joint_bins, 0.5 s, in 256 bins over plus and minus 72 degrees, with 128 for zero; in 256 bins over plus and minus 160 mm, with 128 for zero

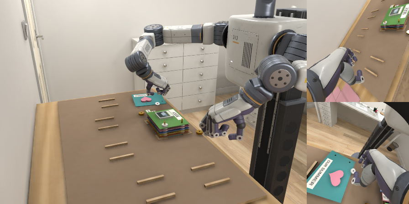R joints 86 41 -98 100 115 -107 -105, 404 -223 60, -3 -27 -96, -99 14 -1, 19, tips 17 23 107, 17 71 107, 6 43 74, -10 40 66, -22 39 59. L joints 114 92 -109 122 95 -57 -5, 440 350 147, 0 0 -100, -83 56 0, 20, tips 17 -23 107, 17 -71 108, 6 -44 74, -10 -40 66, -21 -39 59. Torso joints 672. Base. Camera 815 876 518, -31 -87 -39, -94 34 -2

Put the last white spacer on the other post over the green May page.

129 126 123 127 128 130 126 50 128 128 128 128 128 128 128 128 128 128 128 128 128 128 128 128 128 128 128 128 128 128 52 128 128 128 128 128 128 128 128 128 128 128 128 128 128 128 127 128 128 128
